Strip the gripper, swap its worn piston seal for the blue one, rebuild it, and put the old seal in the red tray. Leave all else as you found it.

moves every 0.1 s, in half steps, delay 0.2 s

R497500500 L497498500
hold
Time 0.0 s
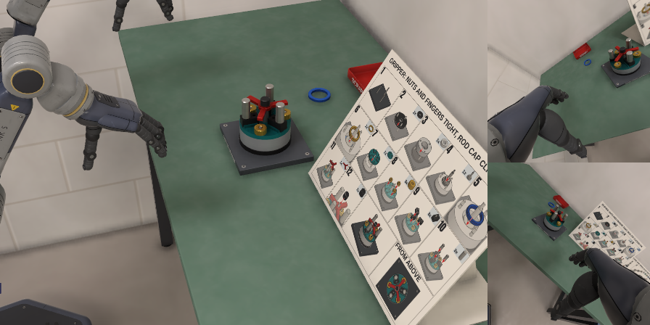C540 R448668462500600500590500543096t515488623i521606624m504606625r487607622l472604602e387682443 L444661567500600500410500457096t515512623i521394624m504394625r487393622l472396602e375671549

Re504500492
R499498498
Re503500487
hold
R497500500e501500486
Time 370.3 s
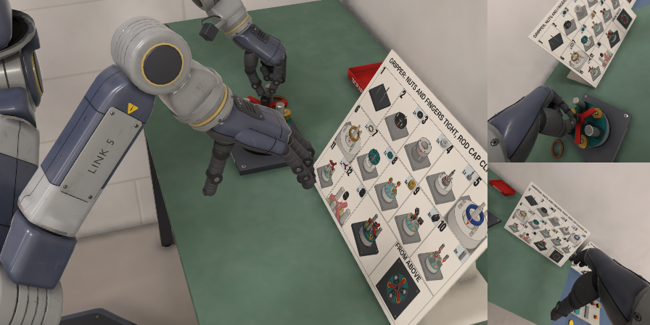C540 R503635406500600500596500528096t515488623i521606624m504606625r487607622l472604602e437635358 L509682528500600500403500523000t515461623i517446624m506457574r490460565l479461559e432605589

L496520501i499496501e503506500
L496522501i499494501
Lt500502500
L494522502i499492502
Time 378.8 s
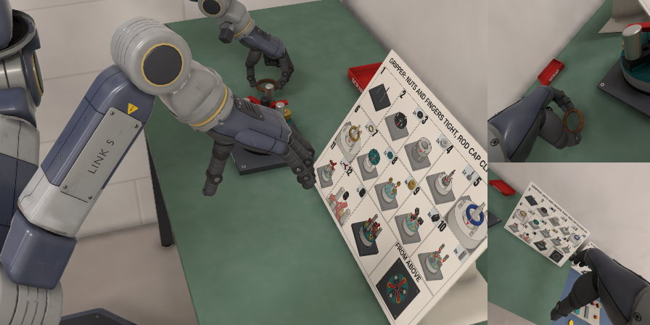C540 R503635406500600500596500528096t515488623i521606624m504606625r487607622l472604602e437635358 L511707578502600500400502506047t515489624i524427626m506427626r490459563l479461557e420617596

L459490588500512500500e443540506
L459490588502512499500e454534501
L459490588502512499500e467530498
L459490588500512500500e482524497
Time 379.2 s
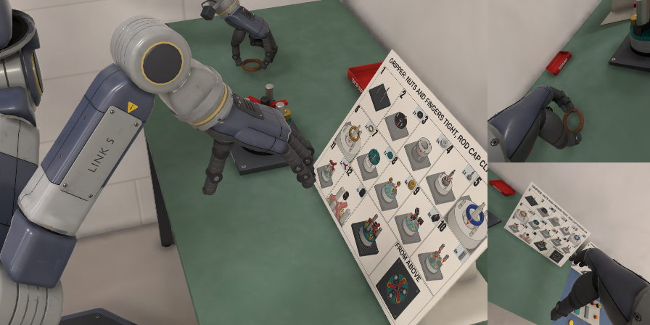C540 R503634406500600500596500528096t515488623i521606624m504606625r487607622l472604602e437635358 L503705595502600499401502513047t515489624i524427626m506427626r490459563l479461557e405625599

L460490587500512500500e496516498
L462490586501512502500
L467492574501510502500
L473492556502508499500
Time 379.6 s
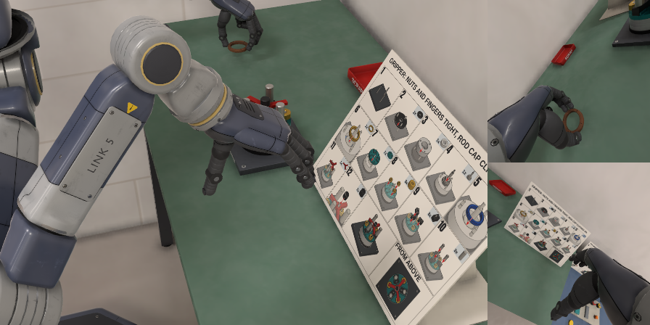C540 R503635406500600500596500528096t515488623i521606624m504606625r487607622l472604602e437635358 L494702617502600499403502523047t515489624i524427626m506427626r490459563l479461557e399630598

L484496528
L494498508
hold
hold
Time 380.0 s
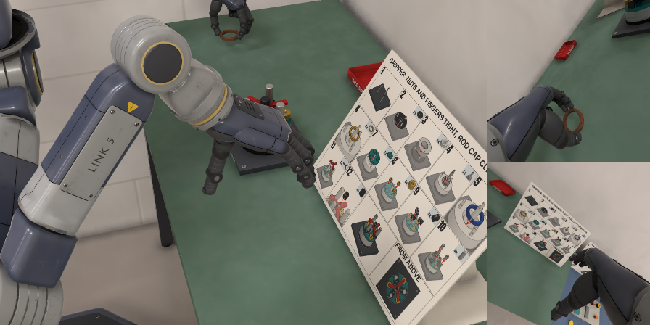C540 R503634407500600500596500528096t515488623i521606624m504606625r487607622l472604602e437635358 L489701627503600499404503527047t515489624i524427626m506427626r490459563l479461557e401631598

B500500499
B503503492
L499498498 B507507480
B512512465
B516517452
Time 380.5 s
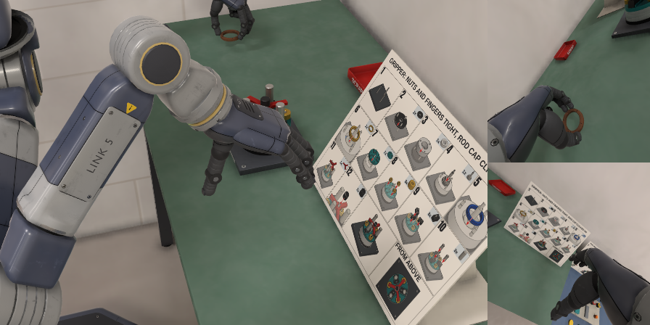C540 R503634406500600500596500527096t515488623i521606624m504606625r487607622l472604602e436635358 L491701627502600500404502528047t515489624i524427626m506427626r490459563l479461557e402631598

B520520442
B522522435
B524524430
Lt501495500r500500499l500499499 B525524428
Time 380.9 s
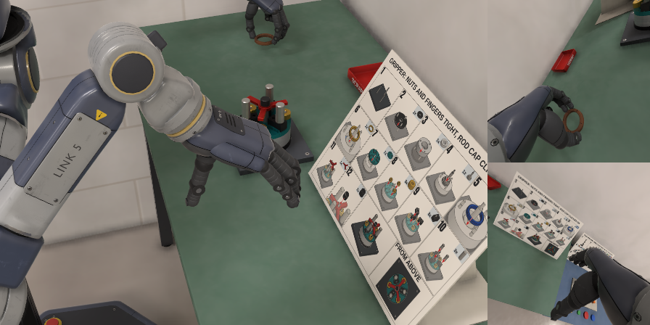C540 R498635400500600500599500516096t515488623i521606624m504606625r487607622l472604602e425635360 L512701621502600499408502539047t515489624i524427626m506427626r490459563l479461557e425631603

B524523430
B522522435
B519520443
B515516454
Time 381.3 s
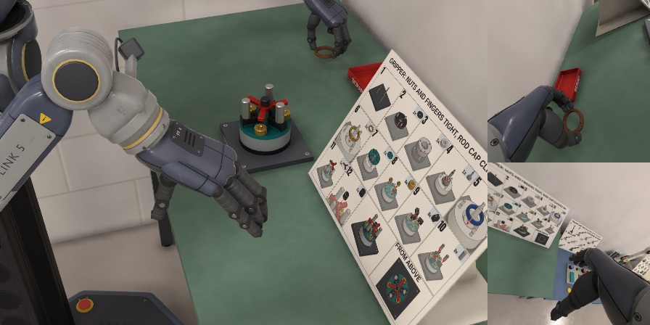C540 R487634390500600500600500492096t515488623i521606624m504606625r487607622l472604602e408635367 L553702601502600499420502560047t515489624i524427626m506427626r490459562l478460556e460631604

L494496499500500500500 B511511466
B507507480
hold
hold
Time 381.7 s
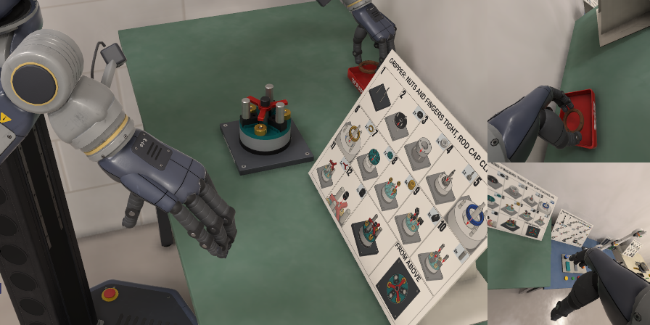C540 R480634385500600500598500478096t515488623i521606624m504606625r487607622l472604602e398635374 L575702584501600498429502571047t515489624i524427626m506427626r490459562l478460556e483631601

hold
L499498498
hold
hold
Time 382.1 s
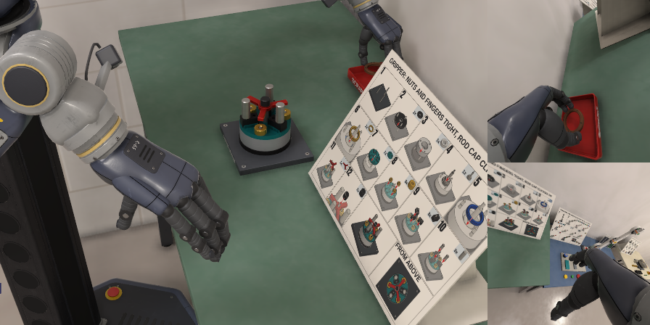C540 R478634384500600500597500477096t515488623i521606624m504606625r487607622l472604602e397635375 L576701583501600498430502571047t515489624i524427626m506427626r490459562l478460556e485631601

hold
hold
hold
L502514499
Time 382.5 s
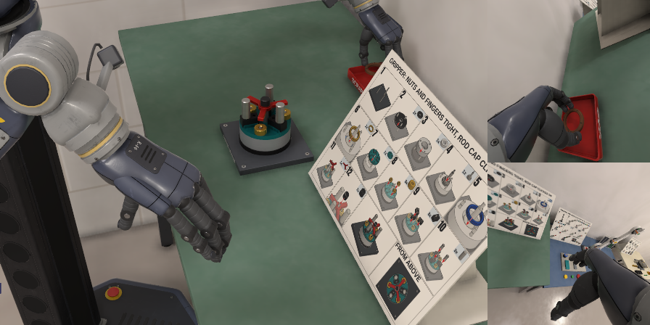C540 R479634384500600500597500477096t515488623i521606624m504606625r487607622l472604602e397635375 L576702582501600498430502572047t515489624i524427626m506427626r490459562l478460556e485631600

L506532495
R500500500 L506538495500498500500
L502532499
L498524501
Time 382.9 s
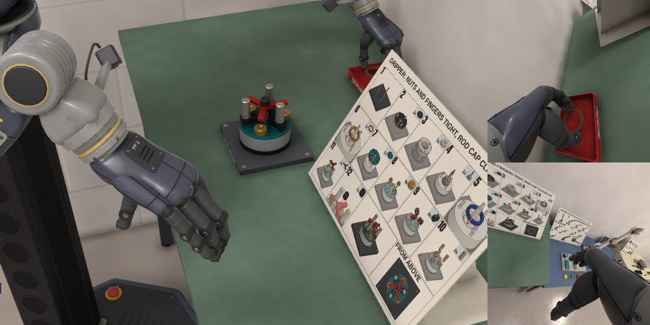C540 R479634384500600500597500477096t515488623i521606624m504606625r487607622l472604602e397635375 L577705582501600498430502572047t515489624i524427626m506427626r490459562l478460556e487633598

L497516500t500497500m500502499
L497508500t500499500i500501500m500501500
Lt500501500i500499500m500499500
Lt500502500i500498500m500498500
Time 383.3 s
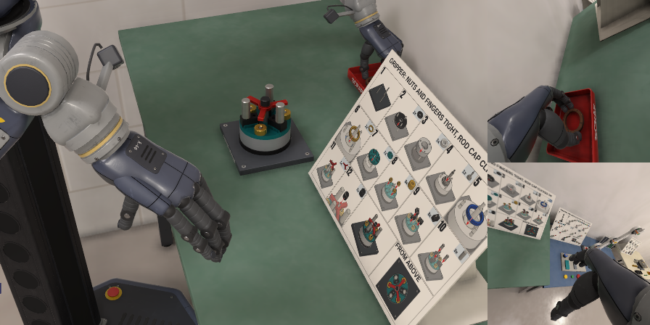C540 R479634384500600500597500477096t515488623i521606624m504606625r487607622l472604602e397635375 L578711582501600498429502571047t515489624i524427626m506427626r490459562l478460556e488637596

Lt500503500i500496500m500496500
Lt500505500i500495500m500495500
Lt500505500i500491500m500492500r500500502l500500501
Ll501501503
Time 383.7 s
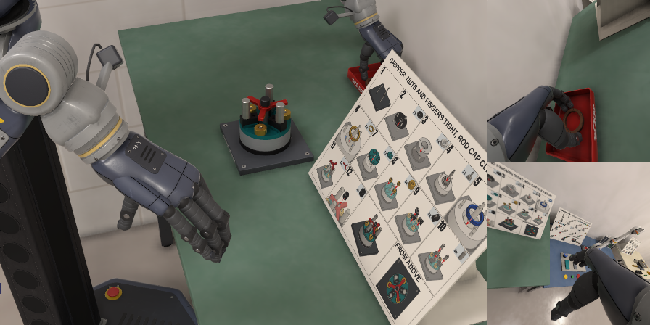C540 R479634384500600500597500477096t515488623i521606624m504606625r487607622l472604602e397635375 L578711582501600498429502571052t515491624i524424626m506424626r490459562l478460556e488637595

hold
Lt500499500r500500502
Ll500500501
Lr500500502l500500501
hold
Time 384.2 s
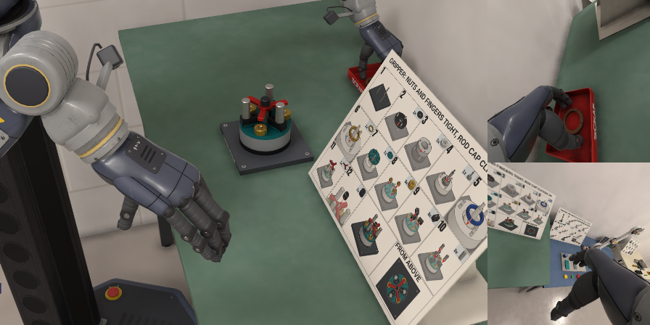C540 R479634384500600500597500477096t515488623i521606624m504606625r487607622l472604602e397635375 L578711582501600498429502571064t515495624i524417626m506417626r490459565l479461559e488637595

L497496500
L497486500
L498474501t500498500
L498466501t500496500
L494460499t500496500e496476517
L481448495e480468532
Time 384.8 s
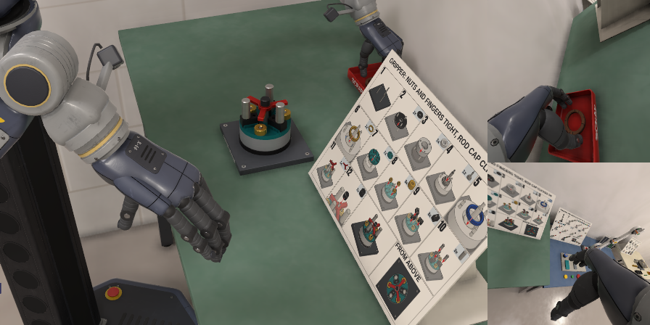C540 R479634384500600500597500477096t515488623i521606624m504606625r487607622l472604602e397635375 L578709582502600499429502571063t515494624i524417626m506417626r490459566l479461559e488636597

L465438492e463468543
L449432488e447464549
L438430484e441460548
L431432482e442458543
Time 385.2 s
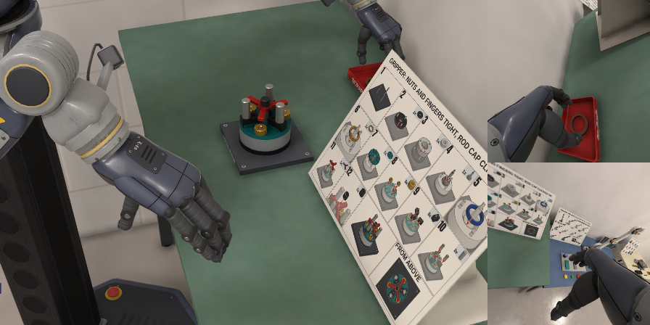C540 R479635384500600500597500477096t515488623i521606624m504606625r487607622l472604602e397635375 L575700581502600499429502571059t515491624i524417626m506417626r490459566l479461559e482629604

L431432482e444456536
L434432482e446458529
L436434482e445454525
L440436484
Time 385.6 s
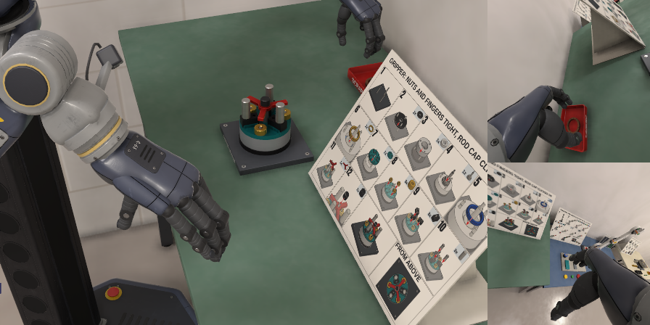C540 R479634384500600500597500477096t515488623i521606624m504606625r487607622l472604602e397635375 L562685578502600499429502571059t515490625i524417626m506417626r490459566l479461559e468620614

L446444485
L457456489
L469468494
L483484496
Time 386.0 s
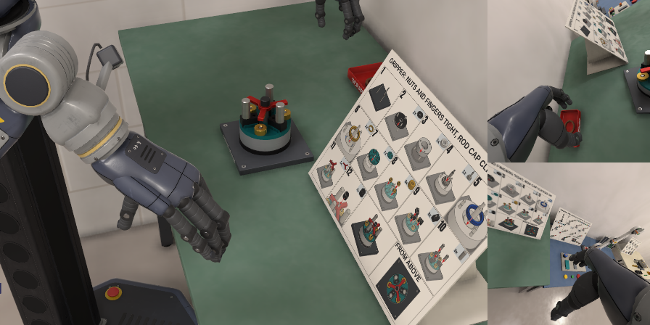C540 R479634384500600500597500477096t515488623i521606624m504606625r487607622l472604602e397635374 L549671574502600499429502571059t515490625i524417626m506417626r490459566l479461559e457611618

hold
hold
hold
hold
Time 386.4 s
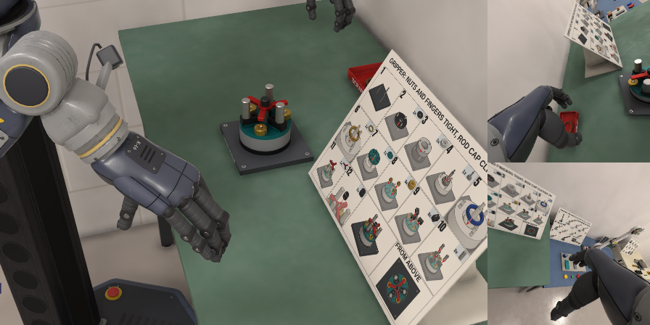C540 R479634384500600500597500477096t515488623i521606624m504606625r487607622l472604602e397635374 L543665573502600499429502571059t515490625i524417626m506417626r490459566l479461559e453609619

hold
hold
hold
hold
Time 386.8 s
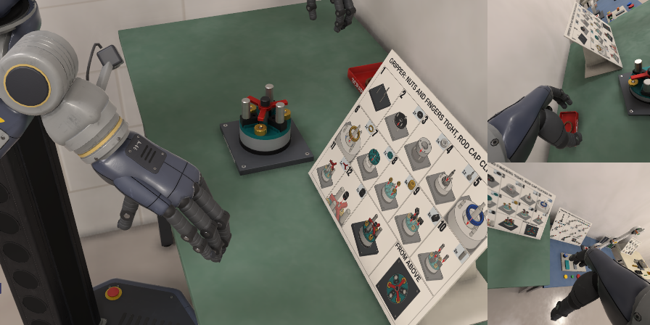C540 R479634384500600500597500477096t515488623i521606624m504606625r487607622l472604602e397635374 L543665573501600499429502571059t515490625i524417626m506417626r490459566l479461559e453609618

hold
hold
hold
hold
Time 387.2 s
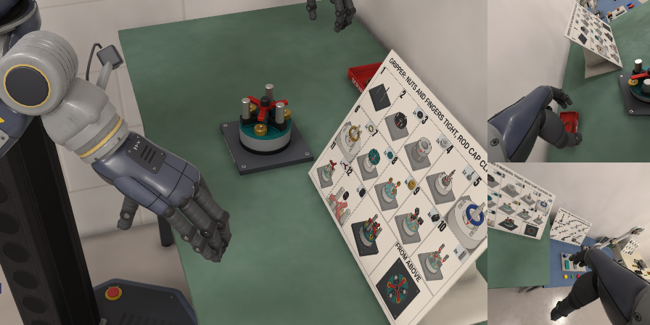C540 R479634384500600500597500477096t515488623i521606624m504606625r487607622l472604602e397635374 L543666573501600499429502571059t515490625i524417626m506417626r490459566l479461559e453609618

done
